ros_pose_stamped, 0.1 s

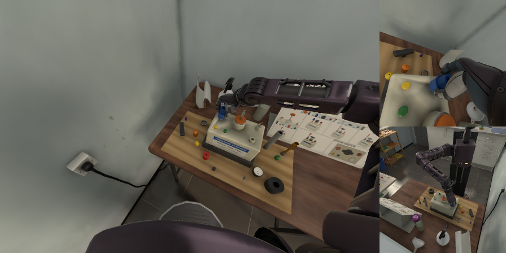R 528 -86 189, -1 0 -100, 82 58 -1, 27, tips 12 20 104, 21 59 105, 5 59 105, -8 33 52, -17 33 47. Base. Camera 124 7 612, 59 8 -80, 12 -99 0
pose: {position: {x: 0.5282, y: -0.0863, z: 0.1893}, orientation: {x: -0.460, y: -0.888, z: 0.003, w: 0.003}}
gripper: {position: 0.0265}
thumb: {thumb_x: 0.0118, thumb_y: 0.0199, thumb_z: 0.1042}
index: {index_x: 0.0208, index_y: 0.0589, index_z: 0.1053}
middle: {middle_x: 0.0055, middle_y: 0.0591, middle_z: 0.1052}
ring: {ring_x: -0.0081, ring_y: 0.0333, ring_z: 0.0519}
little: {little_x: -0.0173, little_y: 0.0327, little_z: 0.0466}
base: {forward: 0.0000, left: 0.0000, turn_left: 0.000}

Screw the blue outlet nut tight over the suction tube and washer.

pose: {position: {x: 0.5291, y: -0.0863, z: 0.1897}, orientation: {x: -0.658, y: -0.753, z: 0.000, w: 0.000}}
gripper: {position: 0.0115}
thumb: {thumb_x: 0.0146, thumb_y: 0.0366, thumb_z: 0.0996}
index: {index_x: 0.0192, index_y: 0.0493, index_z: 0.1032}
middle: {middle_x: 0.0053, middle_y: 0.0489, middle_z: 0.1021}
ring: {ring_x: -0.0082, ring_y: 0.0333, ring_z: 0.0504}
little: {little_x: -0.0173, little_y: 0.0327, little_z: 0.0446}
